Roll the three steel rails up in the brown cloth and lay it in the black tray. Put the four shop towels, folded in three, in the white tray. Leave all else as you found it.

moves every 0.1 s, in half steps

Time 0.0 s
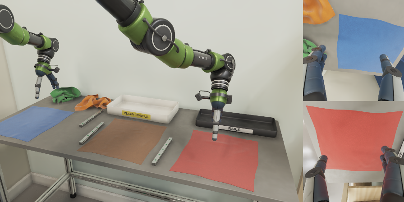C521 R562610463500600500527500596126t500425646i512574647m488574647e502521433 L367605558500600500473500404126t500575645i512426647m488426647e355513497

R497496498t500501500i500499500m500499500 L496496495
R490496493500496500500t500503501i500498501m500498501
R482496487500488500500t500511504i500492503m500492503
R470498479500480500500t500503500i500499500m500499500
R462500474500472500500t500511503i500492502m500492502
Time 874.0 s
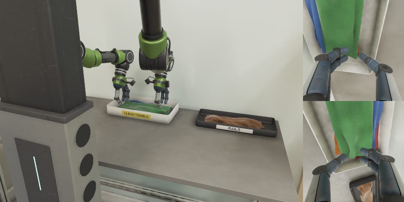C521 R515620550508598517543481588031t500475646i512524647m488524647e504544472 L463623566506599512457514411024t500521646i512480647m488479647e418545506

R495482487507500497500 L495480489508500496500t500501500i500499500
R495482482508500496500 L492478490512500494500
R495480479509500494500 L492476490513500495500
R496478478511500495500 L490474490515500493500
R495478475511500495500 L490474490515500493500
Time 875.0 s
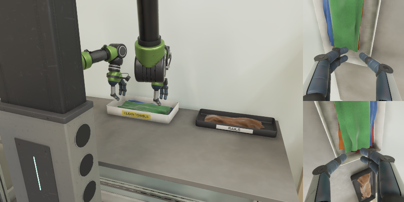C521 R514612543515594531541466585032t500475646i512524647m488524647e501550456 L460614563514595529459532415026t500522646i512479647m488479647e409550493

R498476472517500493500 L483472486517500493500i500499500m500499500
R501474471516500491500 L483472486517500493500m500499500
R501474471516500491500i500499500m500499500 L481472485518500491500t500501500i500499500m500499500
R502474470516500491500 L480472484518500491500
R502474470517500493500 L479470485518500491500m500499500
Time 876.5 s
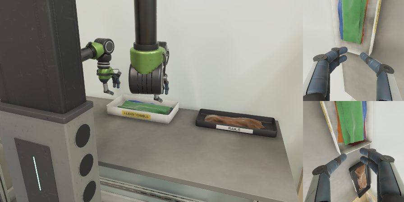C521 R515603533523585548537447576032t500475646i512524647m488524647e498552435 L453604559523585547463553423031t500525646i512477647m488476647e396552476

R505484486504498498500 L487484494504498498500t500504500m500497500
R506480485504498498500t500497500i500503500m500503500 L486480493506498499500m500497500
R507478483505498496500t500497500i500503500m500503500 L485478494507498497500t500504500i500496500m500496500
R507478483505498496500t500497500i500503500m500503500 L483478493
R507478483507498497500t500496500i500504500m500504500 L481478492507498497500t500504500i500495500m500496500
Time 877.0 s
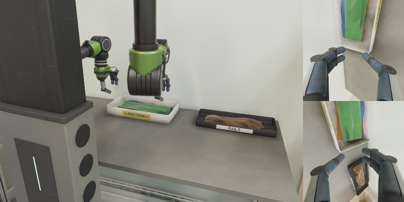C521 R516600531524583551535444575042t500470646i512529647m488529647e498552431 L450600558523583551465556425042t500530646i512471647m488471647e394552473

R506478480507498497500 L481476492507498497500
R508476479507498497500t500496500i500505500m500504500 L481476489507496497500t500505500i500495500m500495500
R508474479507498497500 L479476488507496497500t500503500i500497500m500497500
R507474476505498496500t500495500i500505500m500505500 L479476488507496497500t500505500i500495500m500494500
R507474476507498497500t500497500i500503500 L479474488507498497500t500503500i500497500m500497500
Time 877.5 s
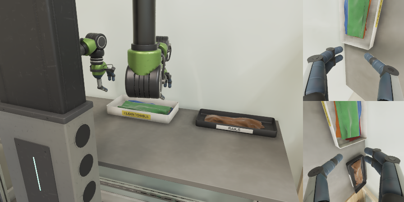C521 R518595527524580554533440573053t500464646i512535647m488534647e497552426 L447595556524580555468560426053t500536646i512465647m488465647e391552469

R505474475505498496500t500494500i500505500m500506500 L478474487507498497500t500506500i500494500m500494500
R507474473508496496500t500497500m500504500 L479474485507498497500t500503500i500497500m500497500
R507474473508496496500t500494500i500506500m500506500 L477474484507496497500t500506500i500494500m500493500
R506476470508496496500t500497500i500504500m500504500 L477474484507496497500t500503500i500496500m500496500
R505474472507498497500t500493500i500507500m500507500 L475474483507498497500t500507500i500493500m500493500
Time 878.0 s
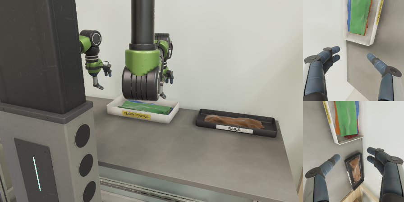C521 R519590522525577559530436571066t500458646i512541647m488541647e496551419 L443590554524578558470563429066t500542646i512459647m488459647e388551464

R503476471507500497500t500496500i500504500m500504500 L475476483507498497500t500504500i500496500m500496500
R503476471507500497500t500493500i500507500m500507500 L475476480507500497500t500507500i500493500m500493500
R503476468505500496500t500496500i500504500m500504500 L475476480507500497500t500504500i500496500m500496500
R503474468505500496500t500493500i500507500m500507500 L475476480507500497500t500507499i500492499m500493499
R501476467505500496500t500496500i500504500m500504500 L475476480i500495499
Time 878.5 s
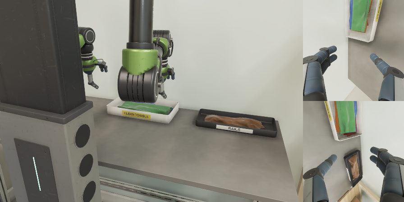C521 R520586517526574562529433569083t500449646i512550647m488550647e494550412 L438586551525575562471567431083t500551646i512450647m488451647e385550457

R503476468t500493500i500507500m500507500 L476476478506500499500t500507500i500493500m500492500
R501478467506500499500 L474478477506500499500t500504500i500497500m500496500
R501478467506500499500t500493500i500507500m500507500 L474478477507500497500t500507500i500493500m500493500
R500480466506500499500 L474478477t500504500i500496500m500496500
R500480466505500496500t500494499i500507499m500507499 L475480476504500498500t500507500i500493500m500493500
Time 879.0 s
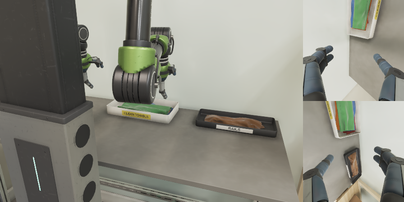C521 R520582511527572564528431567099t500441646i512557647m488557647e492548405 L434582547526572564472569433099t500559645i512443647m488443647e381548451

R500480466505500496500t500495499 L475480476504500498500t500504500i500496500m500496500
R501480467t500494500i500506500m500506500 L477482477504500498500t500506500i500493500m500494500
R501482467504500498500t500496500 L477482477506500499500
R500482468504500498500t500495500i500505500m500505500 L478482475506500499500t500506500i500494500m500494500
R498484467506500499500t500496500 L478484475506500499500
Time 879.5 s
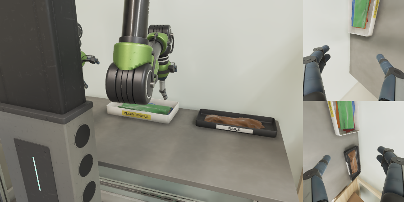C521 R520578504528570566526428564116t500433645i512566647m488566647e489545398 L429578542527570566473572436117t500568645i512433647m488433647e378545444

R497484469t500495500i500505500m500505500 L480484476504500498500t500505500i500496500m500495500
R497486469504500498500 L480486479504500498500t500504500i500496500m500496500
R498488472504500498500t500496500i500504500m500504500 L480486479504500498500t500504500i500496500m500496500
R498488474504500498500t500496500i500503500m500503500 L482488480t500504500i500496500m500497500
R498490474i500503500m500503500 L484490481504500498500m500498500
